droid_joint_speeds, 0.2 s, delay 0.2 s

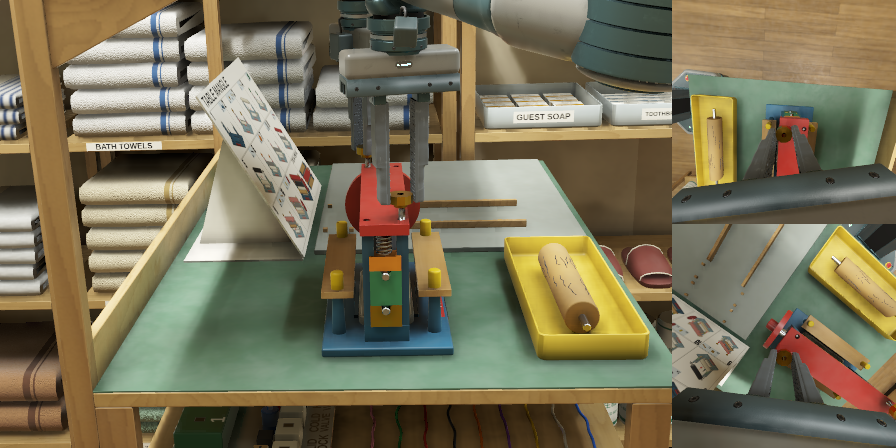R joints 97 17 -86 65 93 -98 -163, 737 -110 204, 0 -1 -100, -52 85 -1, 27. L joints 98 26 -87 83 96 -96 163, 679 136 202, 0 0 -100, 96 27 0, 29. Torso joints 652. Base. Camera 639 1187 504, 11 -95 -31, -99 -10 -4

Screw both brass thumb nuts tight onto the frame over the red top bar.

[0.00, 0.01, 0.01, 0.02, 0.00, 0.01, -0.01, 0.87, 0.00, 0.02, 0.00, 0.04, 0.00, 0.00, 0.02, 1.00, -0.001, 0.000, 0.000, 0.00]
